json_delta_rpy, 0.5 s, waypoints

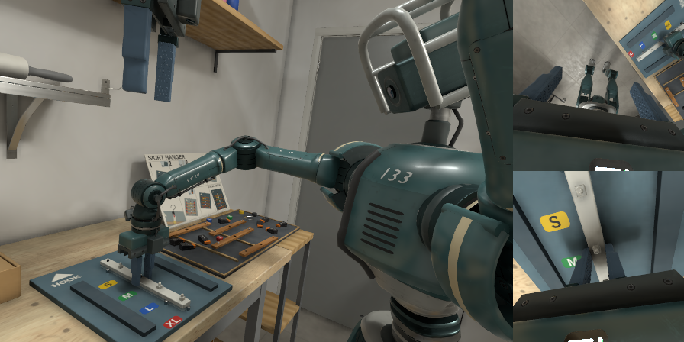R 542 -214 33, 1 0 -100, -57 -82 0, 23. L 468 112 454, 0 0 -100, 0 -100 0, 110. Base. Camera 375 473 425, -11 -98 -15, -99 9 13

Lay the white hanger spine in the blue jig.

{"right": {"position": {"x": 0.1, "y": -0.1, "z": -5.0}, "rotation": {"roll": -0.2, "pitch": -0.2, "yaw": 0.0}, "grip": 0.13}, "left": {"position": {"x": -0.1, "y": 0.0, "z": 0.1}}, "base": {"forward": -0.6, "left": -0.2, "turn_left": 0.0}}
